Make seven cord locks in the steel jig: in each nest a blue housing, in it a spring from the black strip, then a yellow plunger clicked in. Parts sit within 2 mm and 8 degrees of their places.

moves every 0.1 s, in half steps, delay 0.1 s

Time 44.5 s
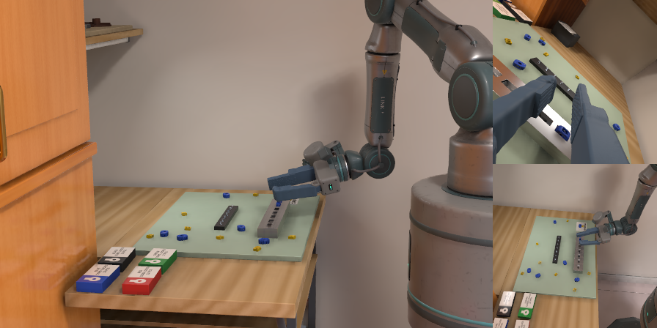C513 R506616715405526485474454585027e576506703

R488498460555436489500
R488500462556438490500
R489502464556438490500
R490504465556436490500
R490506465554436491500
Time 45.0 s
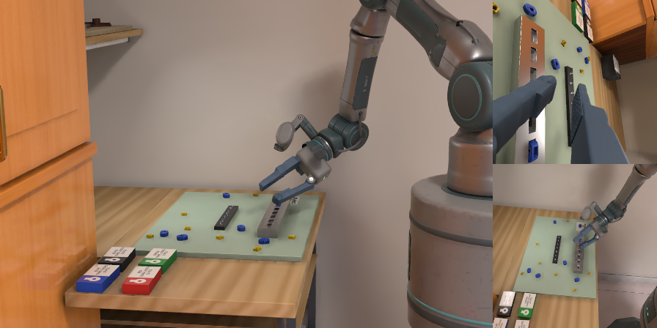C513 R503617706427551455435428525027e569498695

R490508467551434494500
R491510469549434495500
R491512469549432495500
R491512469548430498500
R492512471546430498500
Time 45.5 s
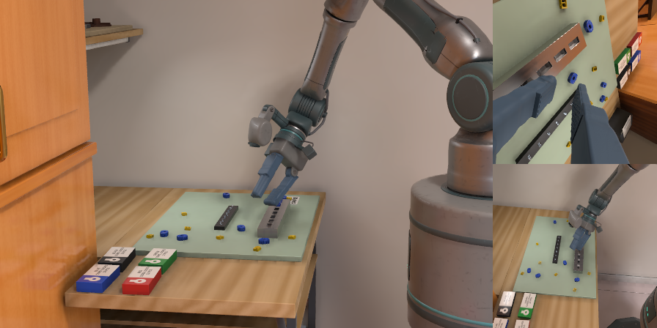C513 R500620698461577450440437450027e558493684

R492516473544430497500
R491518474542428498500
R491522474539426497500
R491524474535426498500
R490524478529436498500
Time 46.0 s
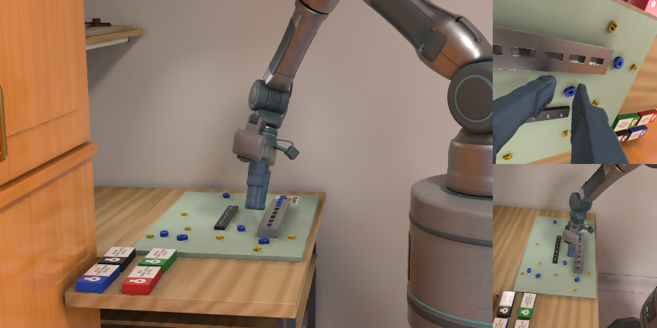C513 R498625692488593465484464408027e549490674

R493524481523450498500
R495520487514466497500
R499514492508480497500
R499506498504490499500
R501500497
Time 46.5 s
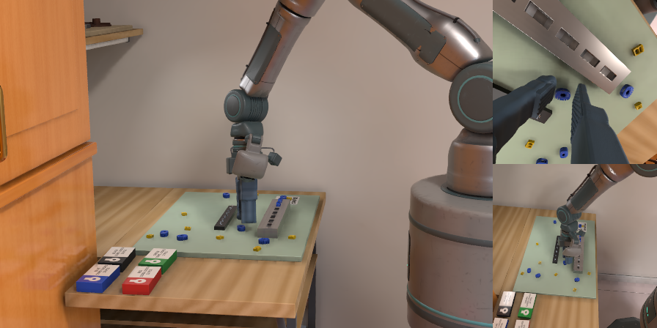C513 R495631688501598480523480405027e542492667

hold
hold
R503506497501502502500
R503516497
R504518499
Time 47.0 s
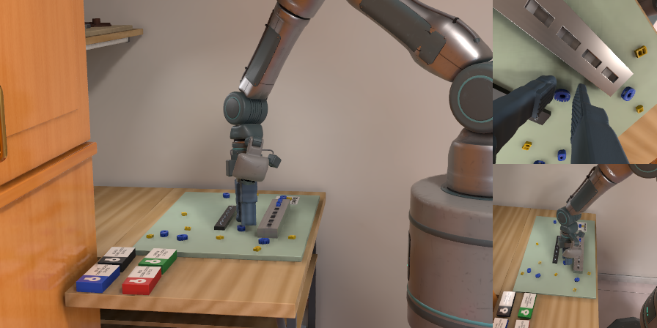C513 R496632688501598481525481405027e541492666

R500512500
R499506498
R501502497
R501502497498500501492
hold
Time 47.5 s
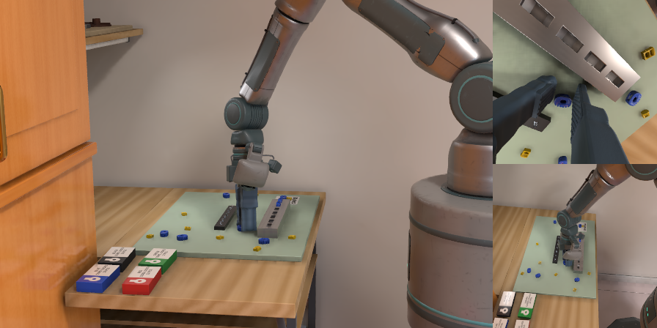C513 R495635688501598481524482405027e540494667

hold
hold
R501498497
R501496497
R501488497
R501478497
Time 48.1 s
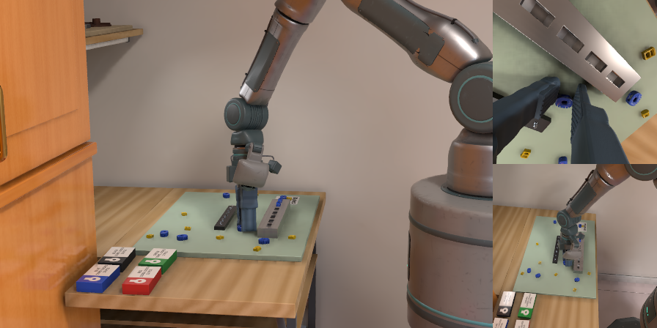C513 R495635688501598480524481405022e541494668

R501474497
R501476497
R502482499
hold
hold
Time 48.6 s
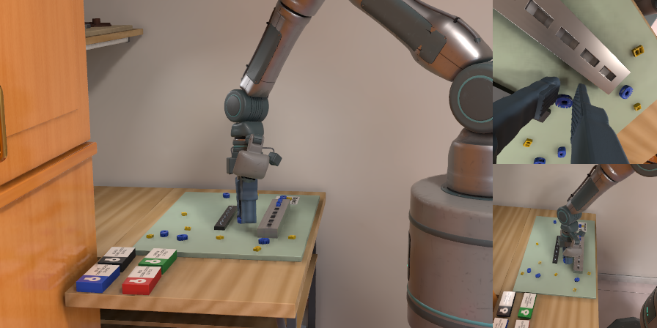C513 R496630688501598480524481405022e542491666

R501498497
hold
R502492499498510501500
R503484503492524501500
R507478508484542502500
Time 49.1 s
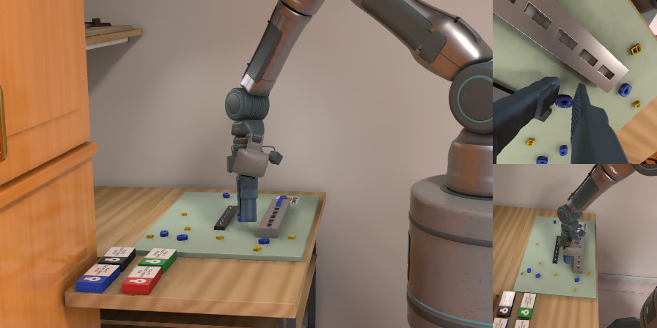C513 R496629688500598479519480404022e543491666

R511478513475558502500
R512478515467568501500
R512480515462572501500
R510482516460572502500
R510484516458572502500
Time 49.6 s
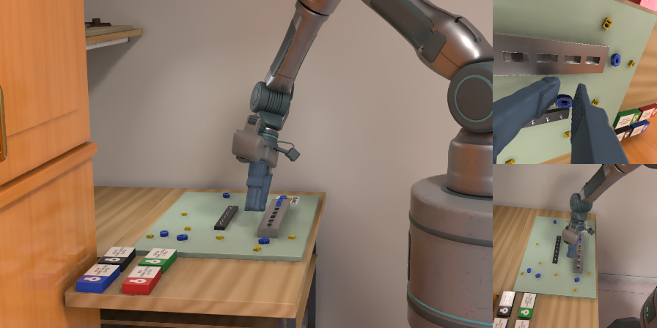C513 R498624692478587457461452422022e552492678

R510484516456570503500
R510484516455570504500
R511486517452568502500
R509488518450568503500
R509488520450566503500
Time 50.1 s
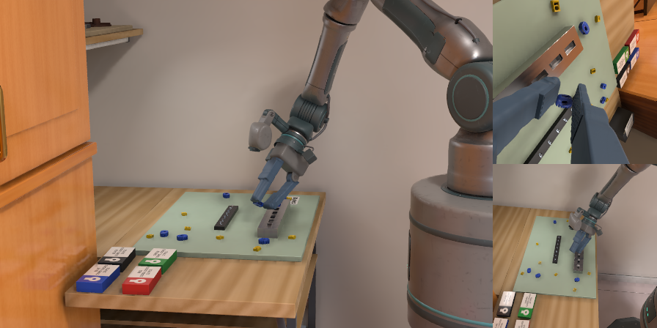C513 R500621697448568448431431478022e561495688

R509490520451566505500
R510490522449564506500
R510492522447564506500
R511494524447564506500
R513496525448564508500
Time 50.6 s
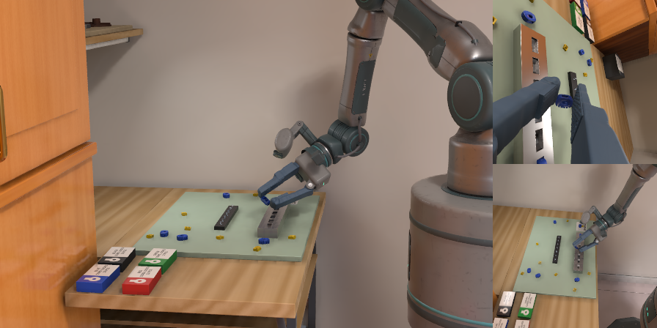C513 R503619704418542462443436552022e570501698

R515496529446564511500
R515498531446564511500
R516502533448564510500
R519508534451566511500
R520512533457562511500
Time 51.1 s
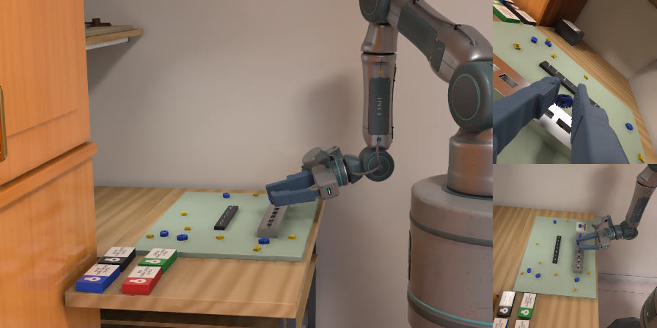C513 R507619712403525501494472596022e574508703

R518514527467552510500
R514514521477540506500
R509514514484526504500
R505508507492514503500
hold
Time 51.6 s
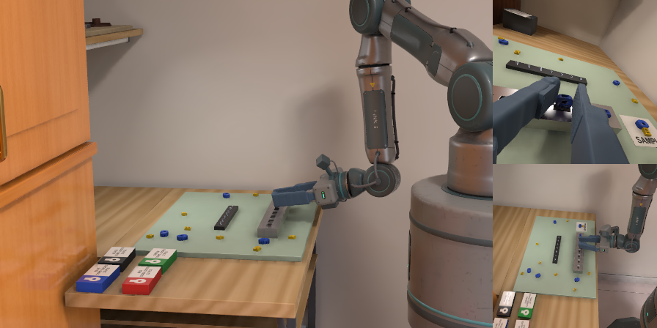C513 R510624719408523531531497595022e569514704

R501498497
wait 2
R499500498500500500500
R499504498
R499504496
R501502497
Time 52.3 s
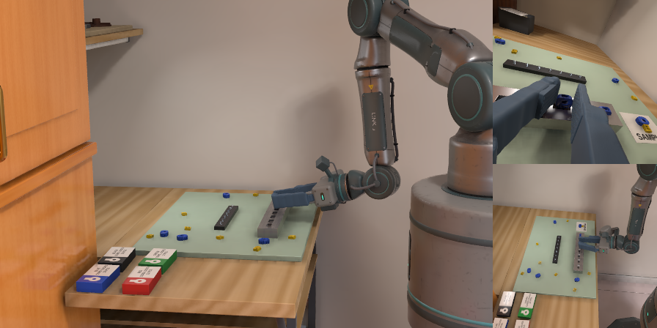C513 R510624719408522532533497594022e568516704

R501500497
hold
R499500498
hold
R499500498501500502500
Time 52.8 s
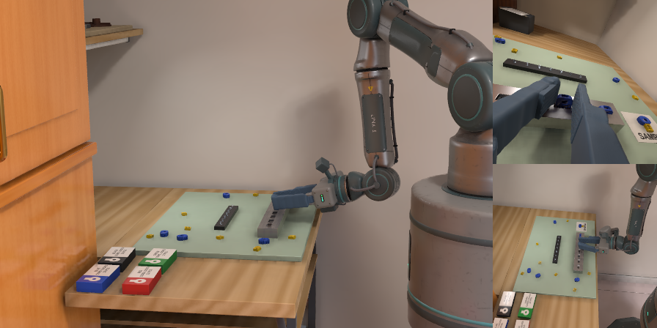C513 R510625719408522532533497594022e568516704

R501500497501500504500
R501500497501500508500
R504498499501500508500
R504498499501500508500
R503498497503500508500
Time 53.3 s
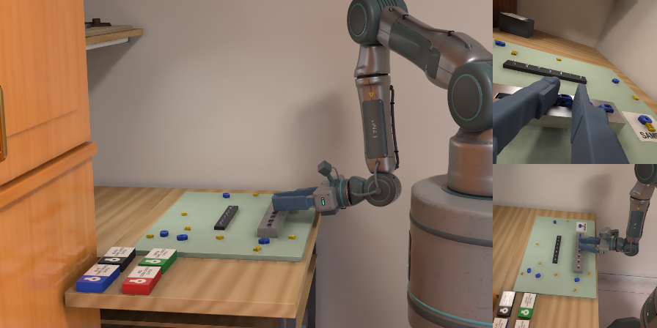C513 R511626719407517533533498594022e568520705

R501498497
R501498497501500502500
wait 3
R501498497500500500510
hold
R501498497500500500505
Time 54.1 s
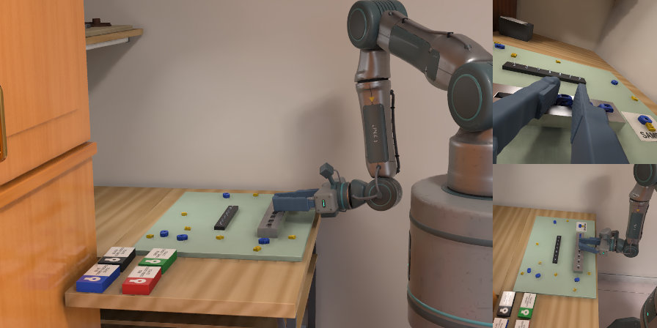C513 R511626719407514533533499594023e568522706

hold
R499496498
R499494498
R500492500
R502486499
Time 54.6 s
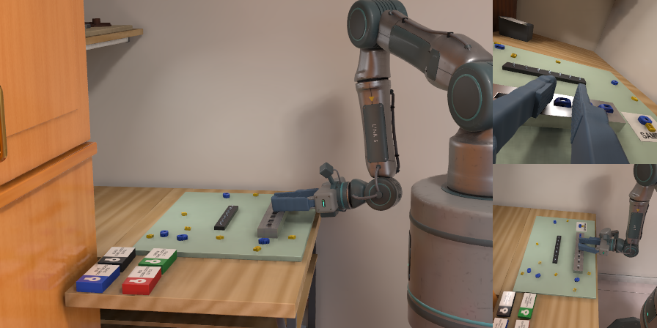C513 R511625719407514533533499594027e568522706

R501480497
hold
hold
hold
R500484487511488496500
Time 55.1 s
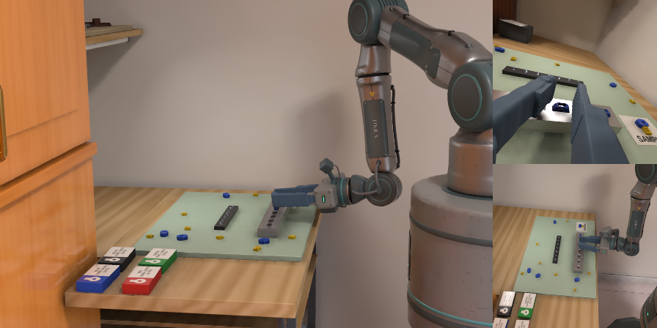C513 R511623719407514533533499594027e568520705

R497472474524472491500
R495470462538458488500
R494476453548448487500
R494480449555440487500
R495484451559438487500
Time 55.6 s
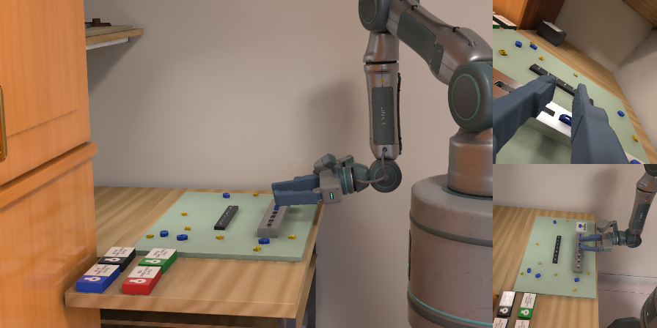C513 R509617709402518501494463593027e575511705

R496490453562438488500
R496492455561438493500
R498494458560436495500
R500498460560436495500
R501500461559436498500
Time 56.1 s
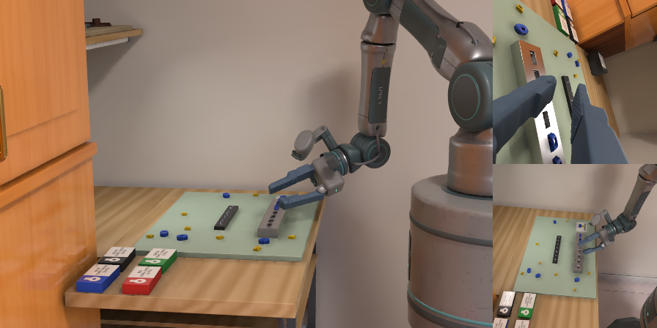C513 R508616699413533465452427549027e575503701

R499500462558436501500
R500500464556436503500
R500500464556434503500
R502502465554432504500
R503504467553430504500
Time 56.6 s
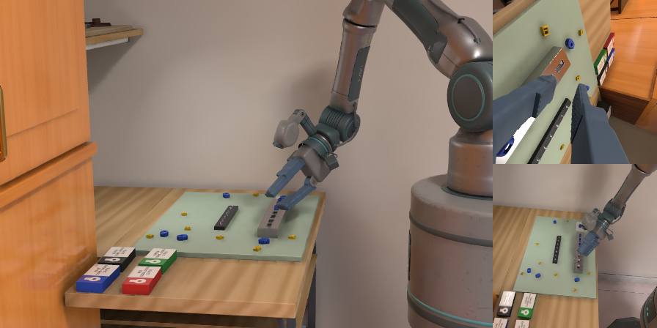C513 R508617689444560443449421466027e567493690

R502506470548430504500
R502506470546428505500
R502506470543426508500
R502506470541424509500
R502508471539424507500
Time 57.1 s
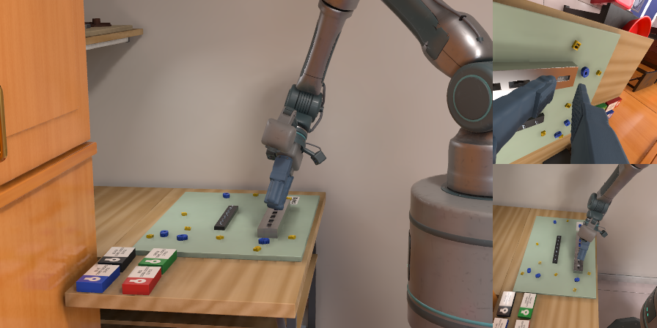C513 R508619682477582447497445416027e557486677

R501508472536424506500
R501508474534422507500
R501510474532420506500
R501510474529418504500
R499512473525418506500
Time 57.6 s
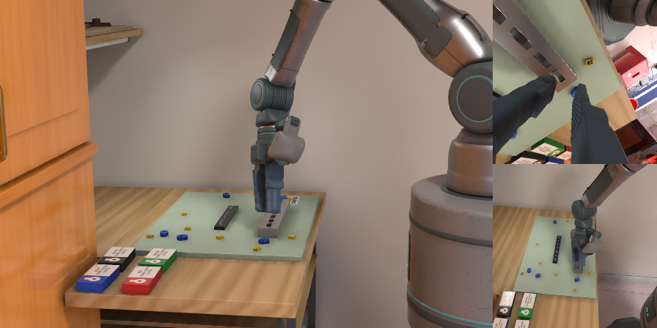C513 R508622676501594466555471422027e551483666

R499512475523418505500
R499514475520418503500
R499516475518416502500
R499520475515418501500
R499520479511430500500
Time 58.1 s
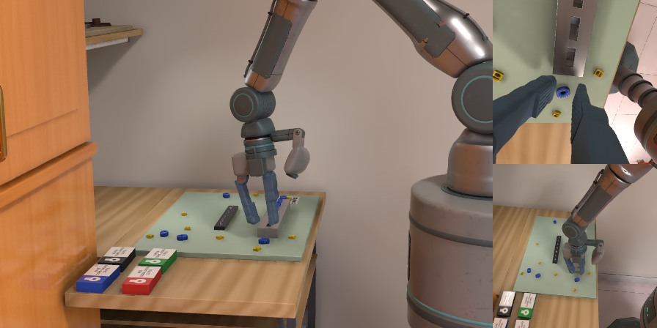C513 R508627670515599491597484480027e543482653

R498518484509444501500
R500514489504462501500
R501510491502478499500
R502504495502490499500
R502500499
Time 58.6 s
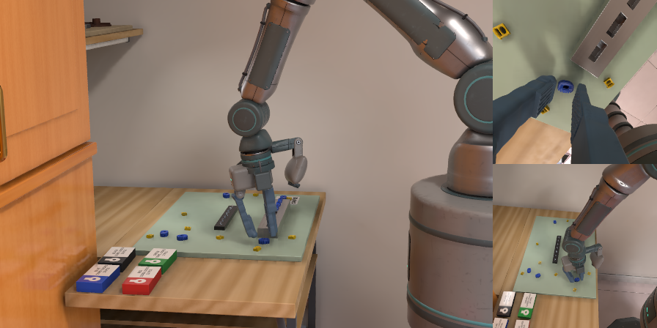C513 R507631666516599503597484518027e539483647

hold
hold
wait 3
R503498501
hold
hold
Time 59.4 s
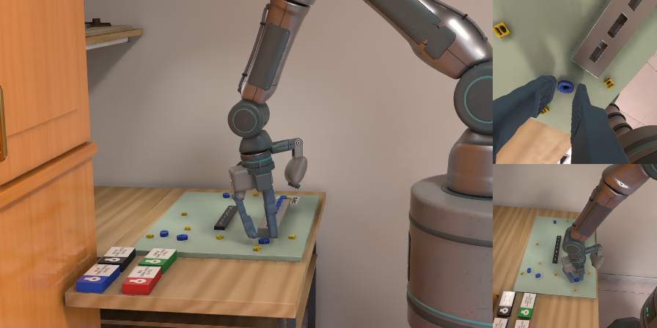C513 R507631666516599503597484518027e539483647

hold
R504508499
R503518497
R503518497
R502512499
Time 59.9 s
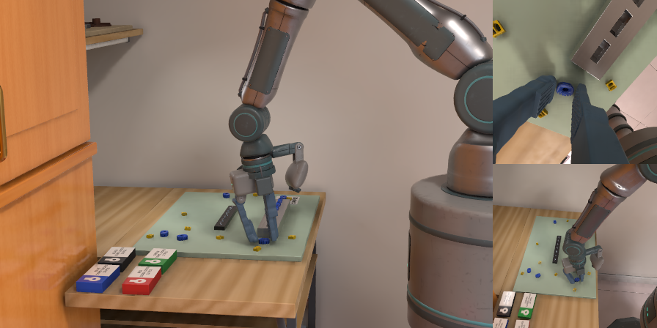C513 R508634666516599503597484518027e537485648

R502506499
R502502499
hold
R502500499500500500494
hold
hold
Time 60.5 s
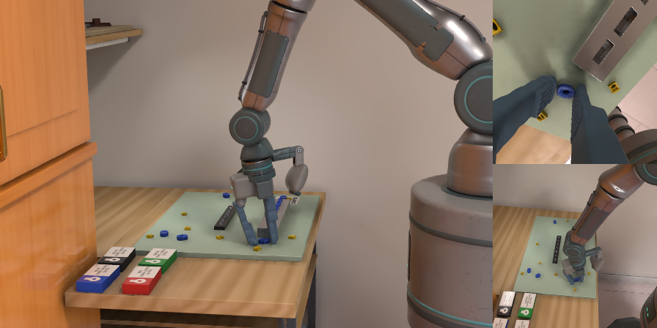C513 R508635666516599503597484518027e536486648

hold
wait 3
R502496499
R497496499
R491496493
R488498491
